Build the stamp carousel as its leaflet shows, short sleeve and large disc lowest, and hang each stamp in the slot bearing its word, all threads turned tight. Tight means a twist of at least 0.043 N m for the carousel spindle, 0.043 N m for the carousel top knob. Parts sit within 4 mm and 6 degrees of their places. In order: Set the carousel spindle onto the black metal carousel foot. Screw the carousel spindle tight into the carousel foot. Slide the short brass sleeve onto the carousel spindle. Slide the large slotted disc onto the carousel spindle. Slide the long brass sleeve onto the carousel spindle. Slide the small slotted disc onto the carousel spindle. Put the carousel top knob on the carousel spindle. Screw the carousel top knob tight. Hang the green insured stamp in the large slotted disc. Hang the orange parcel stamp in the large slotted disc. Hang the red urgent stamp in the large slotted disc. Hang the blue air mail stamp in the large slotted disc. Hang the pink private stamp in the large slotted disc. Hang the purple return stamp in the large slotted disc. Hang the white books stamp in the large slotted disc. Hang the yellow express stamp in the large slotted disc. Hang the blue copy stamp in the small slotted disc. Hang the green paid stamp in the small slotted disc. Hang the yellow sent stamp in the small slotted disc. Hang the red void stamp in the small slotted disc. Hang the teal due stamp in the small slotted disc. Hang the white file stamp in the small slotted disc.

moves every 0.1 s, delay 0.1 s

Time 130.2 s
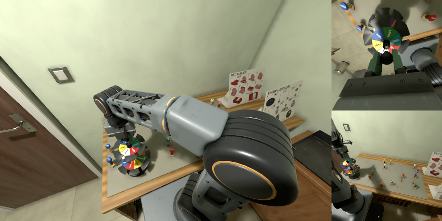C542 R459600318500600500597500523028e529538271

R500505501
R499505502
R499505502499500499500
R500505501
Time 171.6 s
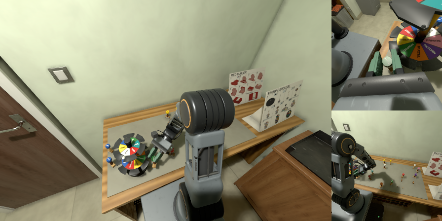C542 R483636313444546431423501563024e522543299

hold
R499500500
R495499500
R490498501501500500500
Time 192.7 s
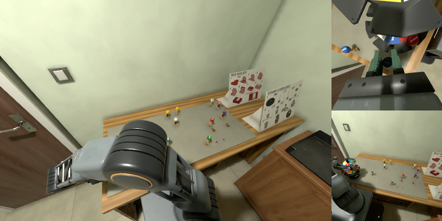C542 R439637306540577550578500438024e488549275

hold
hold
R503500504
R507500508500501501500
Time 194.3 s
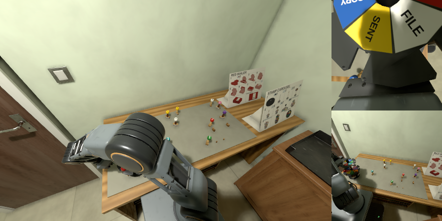C542 R445638318557577529546500411024e485552283

R500500508500516500500
R500499508500516500500
R501500508500516500500
R502500507500516500500
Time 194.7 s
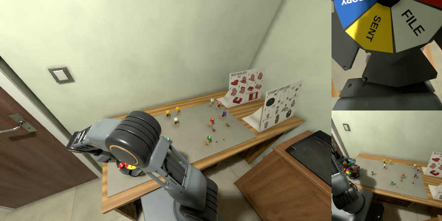C542 R445637321562577514522500402024e483554288

R502500507500516500500
R502500508500516500500
R503500507500515500500
R503501506500513500500
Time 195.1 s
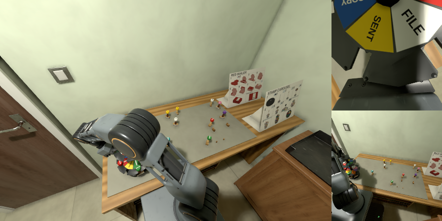C542 R446638324564577498497500400024e481557293

R502502504500509500500
R501504502500504500514
hold
hold
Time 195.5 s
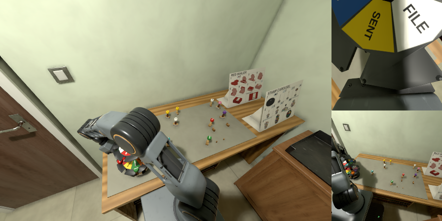C542 R447639326564577491486500401024e481558296

hold
hold
hold
hold
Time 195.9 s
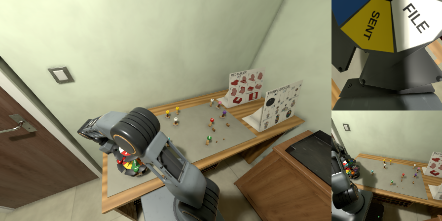C542 R447639326563577491486500401038e481558296

hold
R497497501
R494492502
R491487507500499500500
R490483514500498499500
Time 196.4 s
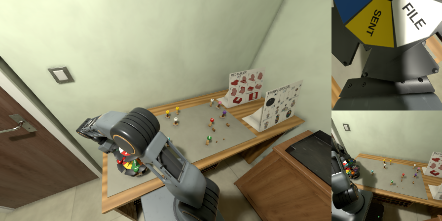C542 R446637326563577491487500401038e481559296

R493481529500494498500
R498481543500491497500
R501481552500489496500
R503481558501487496500
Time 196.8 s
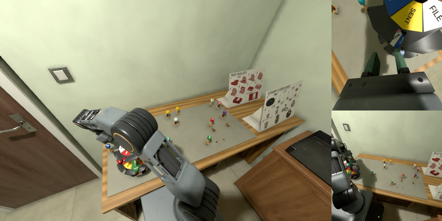C542 R442629338566575496495500400038e479562300

R503481560501487496500
R503481560501487495500
R503481560501487495500
R505482558501487496500
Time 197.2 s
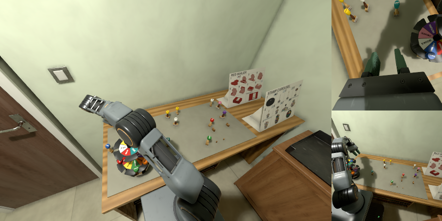C542 R443621364570571509514500401038e476571310

R514487552502488496500
R524493544502490496500
R537501533502492497500
R549507524502493498500
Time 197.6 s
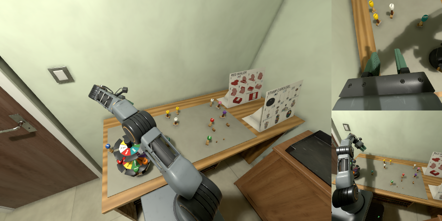C542 R449615387571567522530500405038e477580319

R556510518501495498500
R557511517501496498500
R556512517501495498500
R557511516501495498500
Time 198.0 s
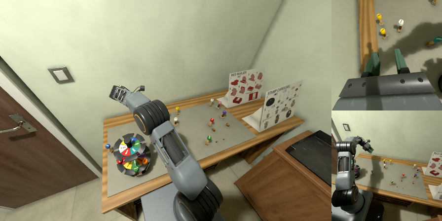C542 R472619396571564529538500407038e489566318

R557511516501496498500
R557512517501496498500
R557512517501496498500
R557511516501496498500
